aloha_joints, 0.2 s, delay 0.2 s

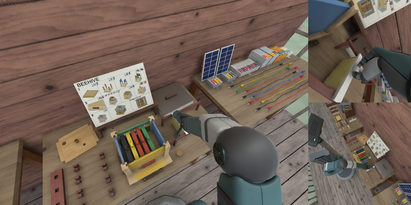R joints -71 47 103 -11 -33, 264 578 132, 36 4 -93, -12 99 -1, 8, tips 15 30 124, 15 62 125, 7 44 68. Torso joints 689. Base. Head 70 53. Camera -34 243 873, 21 57 -80, 94 -35 0
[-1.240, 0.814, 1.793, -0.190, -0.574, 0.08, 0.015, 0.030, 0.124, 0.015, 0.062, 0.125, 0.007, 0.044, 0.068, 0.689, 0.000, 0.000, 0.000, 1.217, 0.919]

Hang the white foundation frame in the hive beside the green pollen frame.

[-1.240, 0.699, 1.819, -0.102, -0.574, 0.00, 0.016, 0.045, 0.119, 0.017, 0.048, 0.120, 0.007, 0.044, 0.064, 0.689, 0.000, 0.000, 0.000, 1.216, 0.919]
